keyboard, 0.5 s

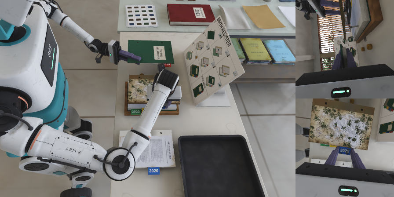R 90 757 503, 0 97 26, 100 -1 1, 48. L -16 760 786, 92 1 -39, -1 100 -1, 16. Base. Camera 1656, 4 81 58, 100 -5 0

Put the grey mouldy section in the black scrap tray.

R> d13 f2 s51 e10 x10 L> x16
